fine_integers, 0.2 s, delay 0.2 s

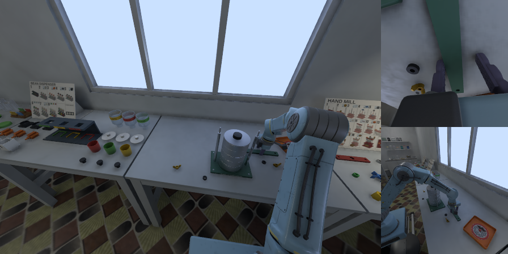R 598 -158 16, 0 1 -100, 100 -2 0, 50. Camera 27 195 601, 79 10 -60, 12 -99 0
59828,-15774,1572,-22382,-21959,-69,4971

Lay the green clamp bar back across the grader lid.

59850,-15783,1520,-22394,-21955,-78,971
